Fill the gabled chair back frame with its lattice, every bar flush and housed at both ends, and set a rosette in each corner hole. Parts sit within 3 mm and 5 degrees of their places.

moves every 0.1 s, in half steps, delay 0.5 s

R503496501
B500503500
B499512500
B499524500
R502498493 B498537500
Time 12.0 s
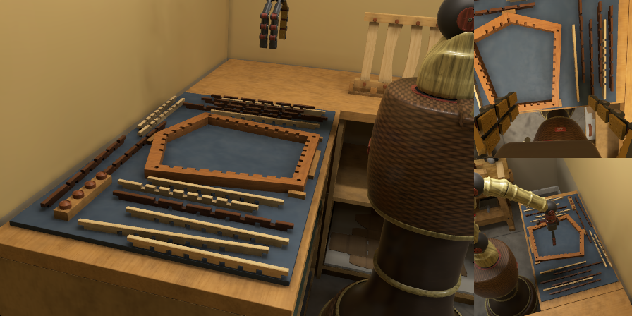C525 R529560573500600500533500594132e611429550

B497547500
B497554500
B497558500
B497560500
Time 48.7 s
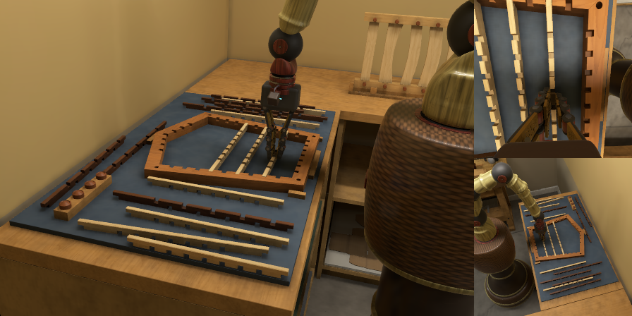C525 R532620528500600500597500474012e569454514

R502472506500502500500
R502452520499508498500
R504444545499518496500
R505452580496532495500
R508474611495544491500
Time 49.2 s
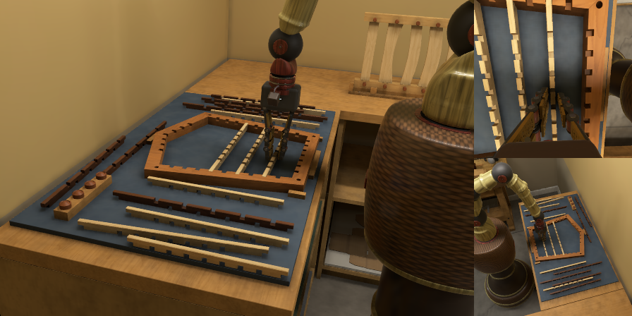C525 R532620528500600500597500474019e569453513

R508492632494552489500
R506498639495556491500
R508498638495558491500
R510496637495558491500
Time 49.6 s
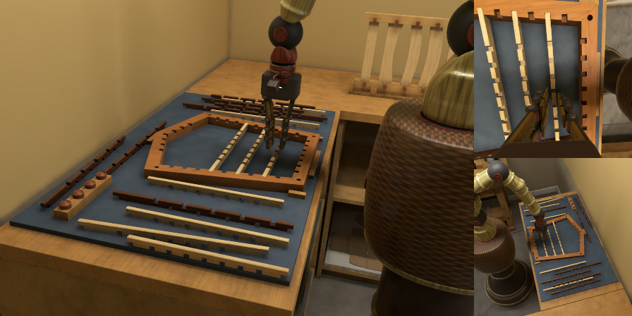C525 R532611534501600499594499466019e575448516

R510498637493556492500
R508498638494556494500
R506498637492556494500
R505498635492556494500
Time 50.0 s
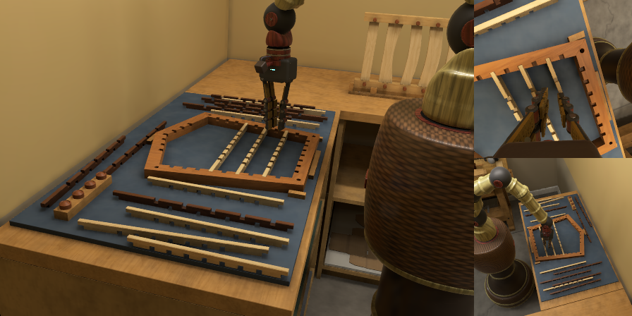C525 R533610560506600493576491435019e575453532

R507498634492556496500
R507498634493556498500
R507498634492556501500
R506500630492554501500
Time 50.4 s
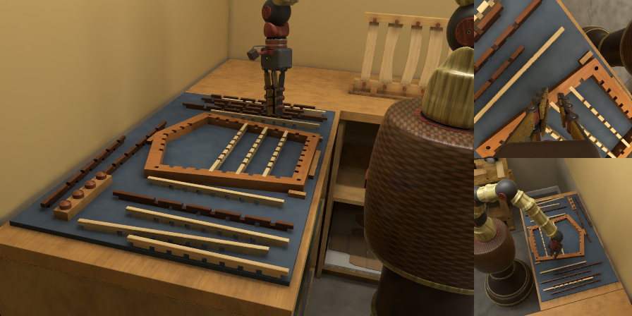C525 R535609587507599484544483412019e576462550

R504504612492548501500
R504508585494538502500
R503510549499522503500
R500504521503510501500
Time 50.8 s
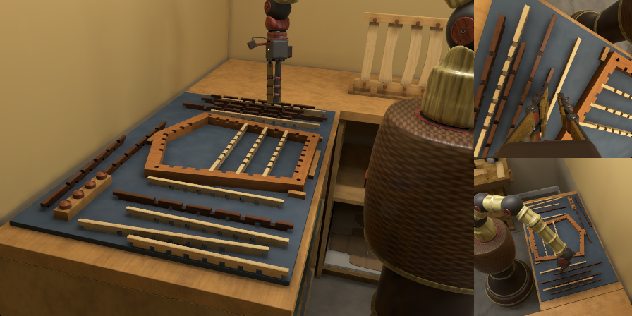C525 R536610615501597476507476403019e579474567

R501500502
R499496498
hold
hold
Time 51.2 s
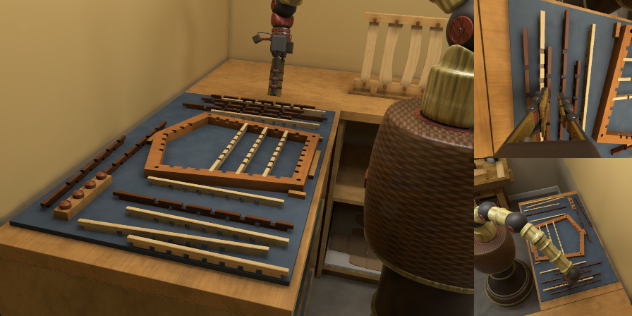C525 R537611637493595470477469408019e582487579

hold
hold
hold
R501494496
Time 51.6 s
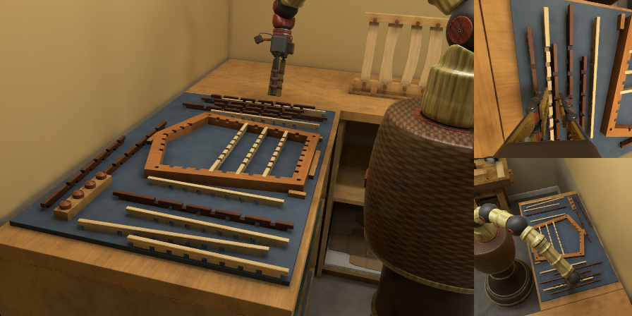C525 R537612638492595471475470408019e582487579

hold
hold
hold
R501500497500500500496
R501506496
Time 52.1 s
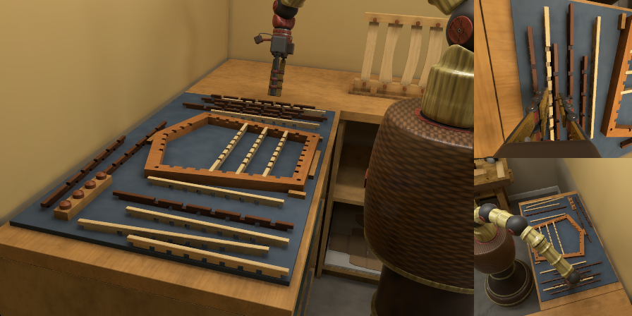C525 R537612638492596471475470408019e582487579

R501512496
R501516496
R501520497
R501524496
R501522496
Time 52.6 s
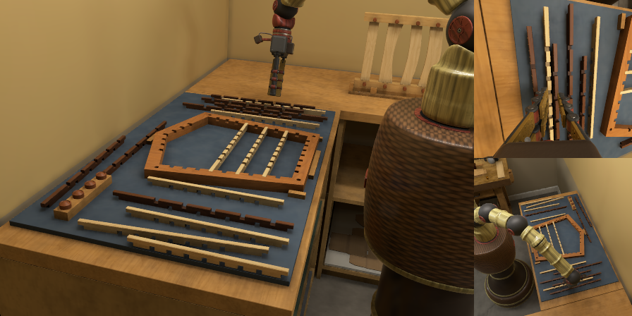C525 R537612638492595471475470408019e582487579

R501516496
R501510497
R503508497
R503506501
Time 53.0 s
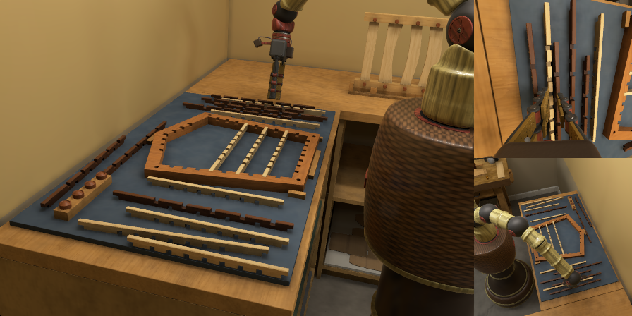C525 R537617638492595471475470408015e581490580

R504502505502500499500
R504504505506500498500
R503504503511500496500
R502502499522500495500
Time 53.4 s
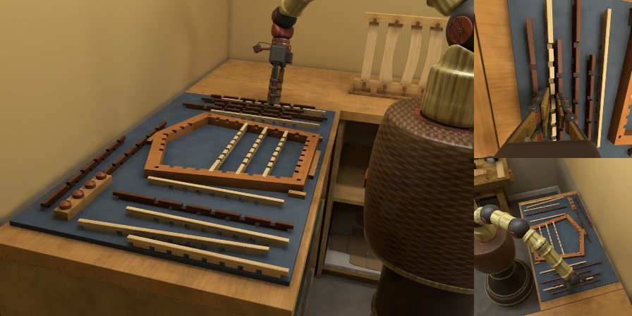C525 R536621637492595471476470408015e581492581

R501498496531500492500
R499496492535502491500
R499494490535502491500
R499494492523500495500
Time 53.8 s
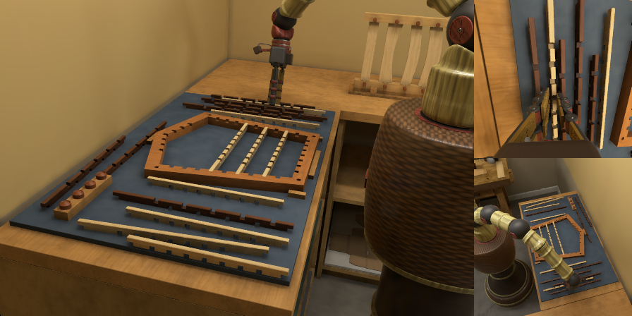C525 R537622639493596473475472407015e580492580

hold
hold
hold
hold
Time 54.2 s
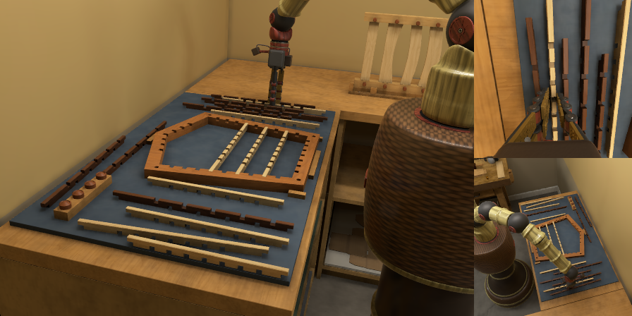C525 R537623638498600493474493404015e578483572

R501494497500500500485
hold
hold
hold
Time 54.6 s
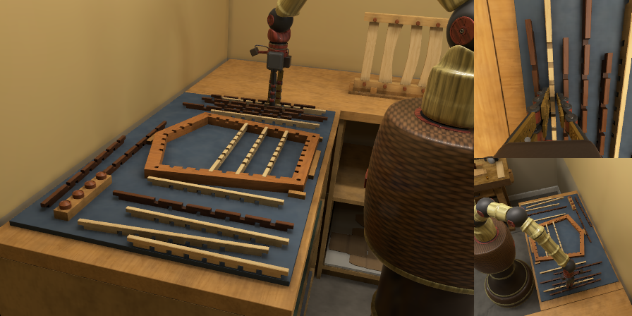C525 R537622638500600500474500403015e578482571

hold
hold
hold
hold
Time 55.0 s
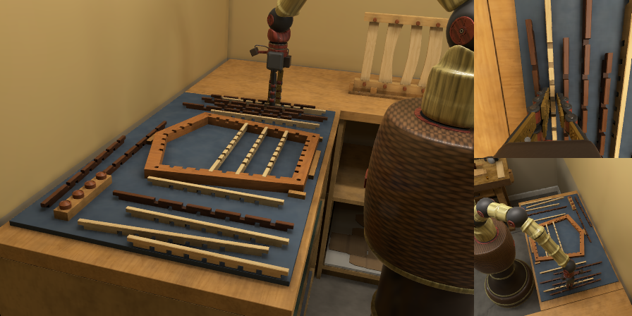C525 R537622638500600500474500403012e578482571

R501490497
R501478497
R498456494500498500500
R496436489500496500500
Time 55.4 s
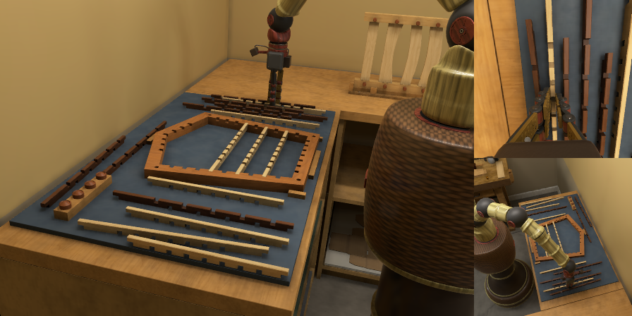C525 R537622638500600500474500403009e578482571

R487432471500486500500
R471448442500474500500
R455470411500460500500
R442488390500448500500
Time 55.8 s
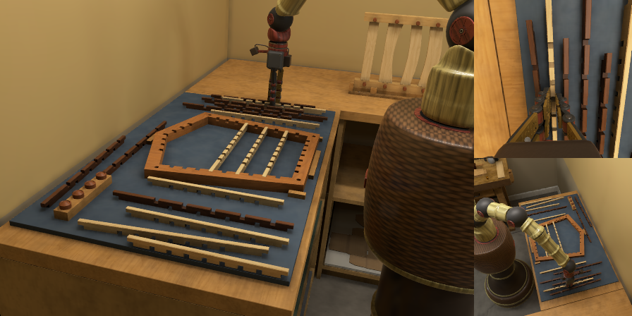C525 R537620638500600500474500403009e578479570

R437494380500442500500
R437496373498440501500
R437496373498440501500
R437496375498440501500
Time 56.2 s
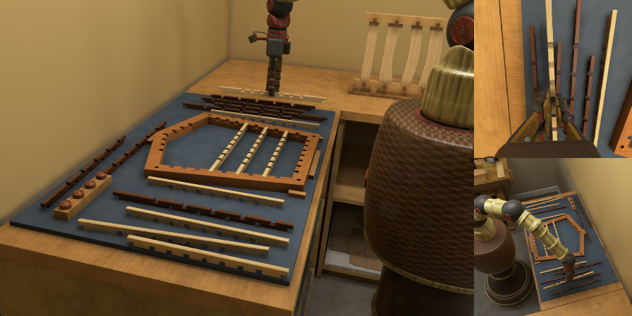C525 R533609630499600501486500401009e577470562

R435496376498440501500
R435496376498440501500
R435496374498442501500
R435496374498442501500
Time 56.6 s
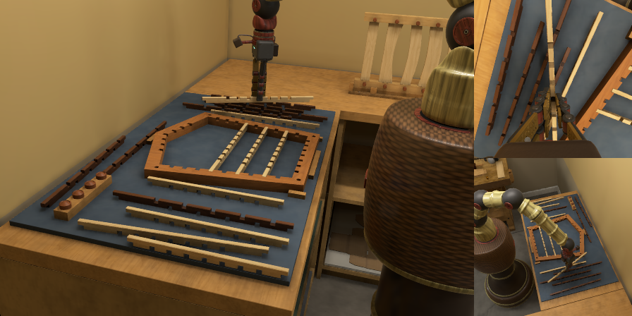C525 R520609606500600501526501404009e570464549

R435496376498440501500
R435498376498440501500
R441504387496444501500
R450514403496454501500
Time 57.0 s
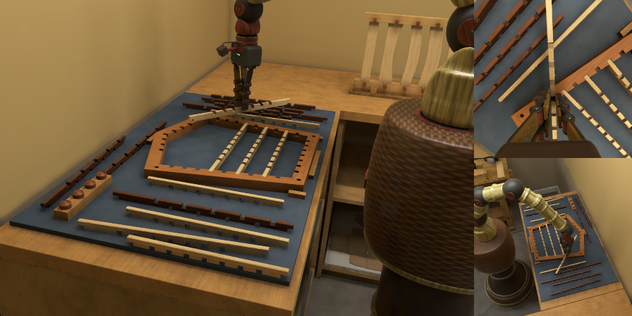C525 R506609582500600501564501423009e563462536

R466520431496468501500
R480518464499482503500
R494510489
R502502499498498501500
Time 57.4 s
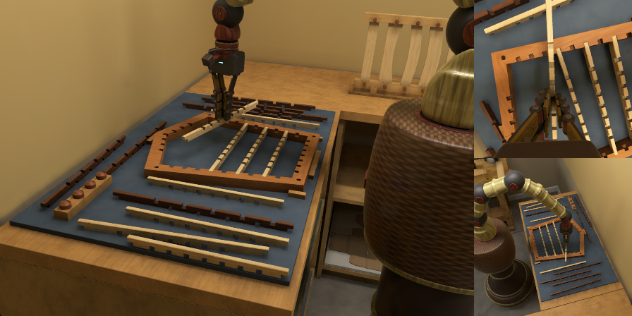C525 R493608557500600500589500455009e556462524

hold
R503496501500500500500
R502498499
hold
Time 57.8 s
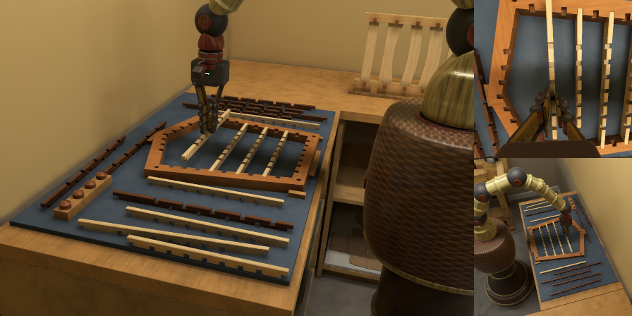C525 R486612545500600499597500474009e552464520

hold
hold
R503498503
R504498505
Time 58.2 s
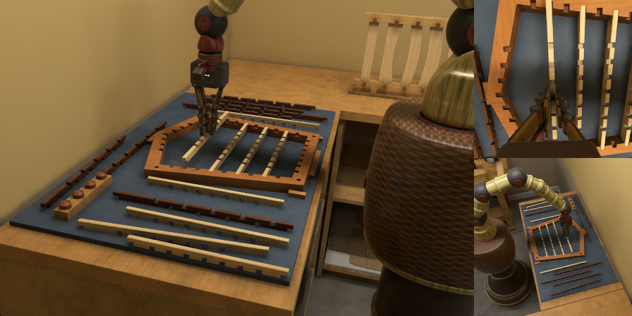C525 R486613545500600499597500474009e552464520

hold
hold
hold
R503502501499500490500
R504508501496500480500
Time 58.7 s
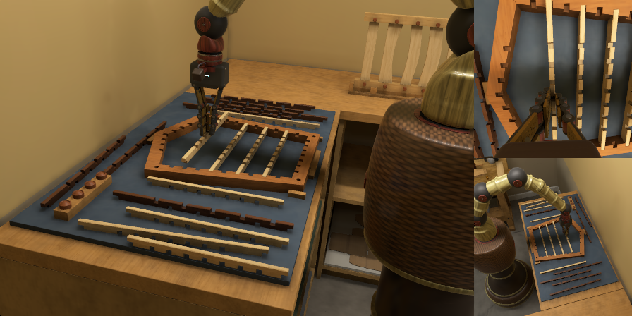C525 R486613545500600499597500474009e552465520

R503514501496500482500
R500514500
R503510497
R505506496
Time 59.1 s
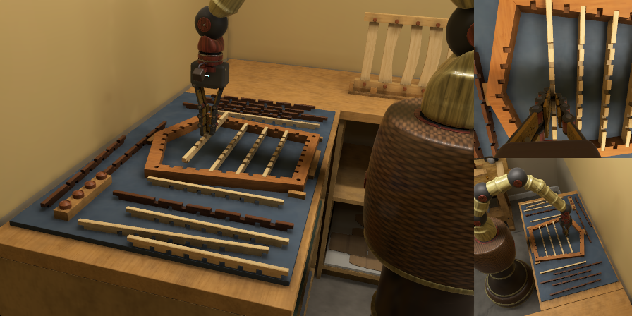C525 R486613545500600499597500474009e551465520

R504506499
R501506502
R501504504
R504502505
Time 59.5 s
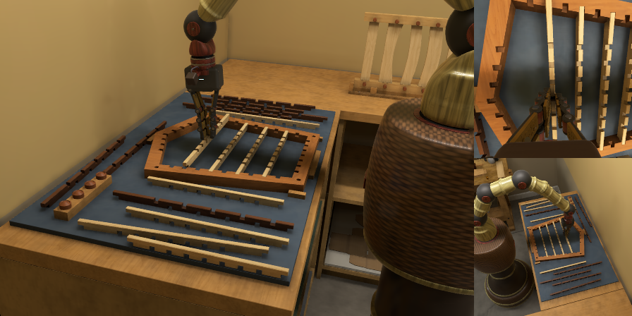C525 R486616545510599497596490474009e547470521

R504502507
R504502507
R502500508
R500500506
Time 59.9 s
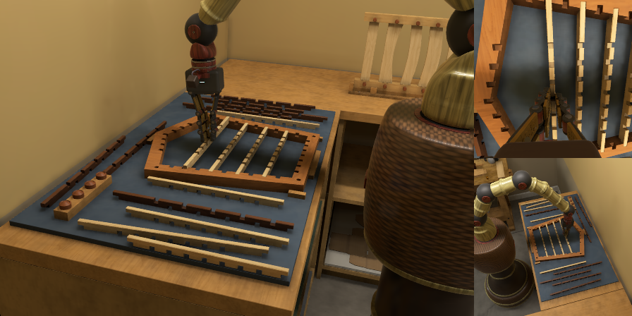C525 R487617545510599496596490474009e546471521

R497502505
R495502504
R495500504
R495496504499500503500
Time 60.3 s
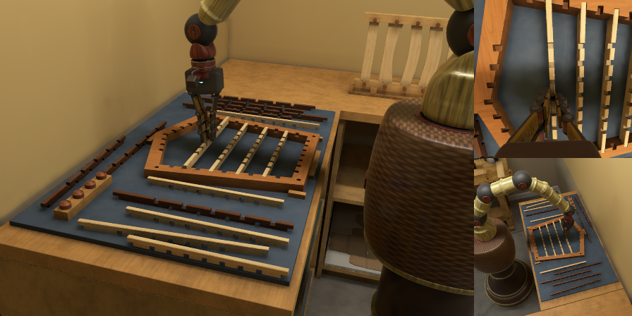C525 R487617545510599496596490474009e546471522

R497498503500500506500
R497498503501500510500
R501500504502500512500
R503502503502500512500
